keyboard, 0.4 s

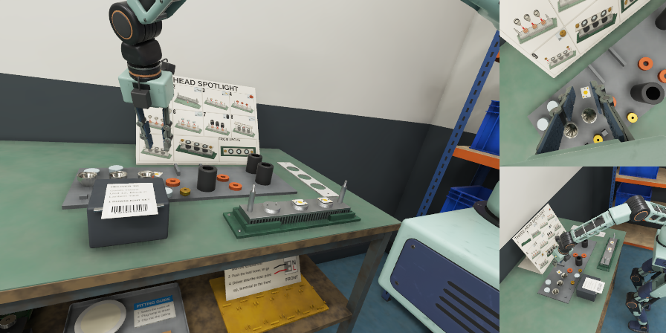R -215 187 629, 2 91 42, 100 -1 -2, 35. Base. Camera 291, 5 33 94, 99 -15 0

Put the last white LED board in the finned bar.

> a3 f31 i1
